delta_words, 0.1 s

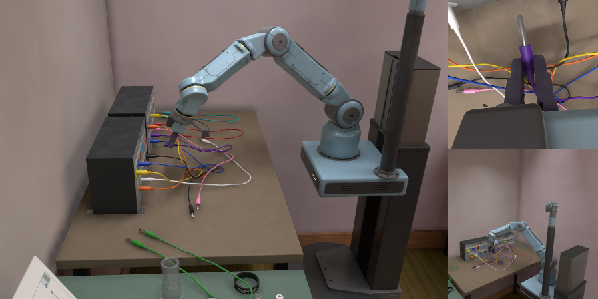R -168 623 1358, -39 92 -2, -6 0 100, 12. Base. Camera 748, 1 43 90, 100 -1 0

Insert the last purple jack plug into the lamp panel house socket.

R left 15 down 32 tipaway 0 close 11 B500500500
